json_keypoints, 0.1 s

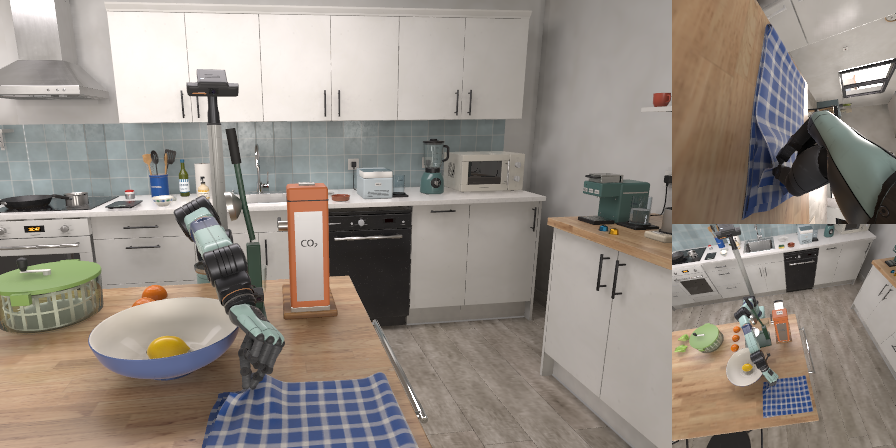R 864 175 944, 46 -24 -85, 50 87 3, 0, tips 14 32 123, 19 40 122, 6 45 63, -10 42 56, -22 42 51. Camera 1600 231 1396, -97 12 -22, 13 99 -1
{"arm": {"points": [808.7, 203.6, 1046.9, 859.2, 166.5, 944.0, 869.2, 183.8, 944.6], "thumb": [13.7, 31.7, 122.9], "index": [18.6, 40.4, 121.7], "middle": [6.1, 44.7, 62.8], "ring": [-10.2, 41.6, 56.4], "little": [-21.8, 41.6, 51.1]}}

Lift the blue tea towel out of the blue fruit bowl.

{"arm": {"points": [801.1, 197.1, 1081.3, 849.1, 171.7, 973.8, 858.7, 189.2, 975.9], "thumb": [20.0, 70.0, 104.2], "index": [25.7, 9.3, 97.4], "middle": [6.0, 44.7, 63.1], "ring": [-10.6, 42.4, 56.0], "little": [-21.3, 41.2, 51.1]}}
